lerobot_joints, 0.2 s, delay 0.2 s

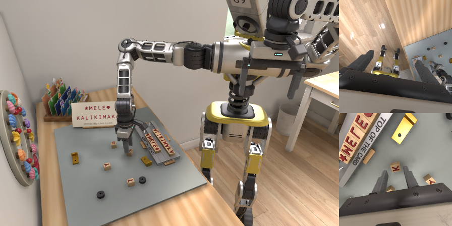R joints 88 103 -119 113 -103 61 -77, 245 -477 57, 0 0 -100, 100 2 0, 41. L joints 136 0 -113 59 -40 98 -127, 442 -14 475, 0 0 -100, 0 -100 0, 110. Torso joints 484. Base. Camera 1026 -171 766, -83 -13 -54, -16 99 0
{"right_j1.pos": 87.6, "right_j2.pos": 103.2, "right_j3.pos": -119.5, "right_j4.pos": 113.5, "right_j5.pos": -103.4, "right_j6.pos": 61.0, "right_j7.pos": -77.3, "right_grip.pos": 37, "left_j1.pos": 136.4, "left_j2.pos": 0.1, "left_j3.pos": -113.1, "left_j4.pos": 59.2, "left_j5.pos": -39.9, "left_j6.pos": 97.9, "left_j7.pos": -127.1, "left_grip.pos": 100, "t1.pos": 484.5, "forward.pos": 0.0, "left.pos": 0.0, "turn_left.pos": 0.0}

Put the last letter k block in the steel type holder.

{"right_j1.pos": 85.9, "right_j2.pos": 100.4, "right_j3.pos": -122.0, "right_j4.pos": 111.4, "right_j5.pos": -104.2, "right_j6.pos": 56.6, "right_j7.pos": -75.9, "right_grip.pos": 37, "left_j1.pos": 136.5, "left_j2.pos": 0.1, "left_j3.pos": -113.1, "left_j4.pos": 59.3, "left_j5.pos": -39.9, "left_j6.pos": 97.9, "left_j7.pos": -127.1, "left_grip.pos": 100, "t1.pos": 484.5, "forward.pos": 0.0, "left.pos": 0.0, "turn_left.pos": 0.0}
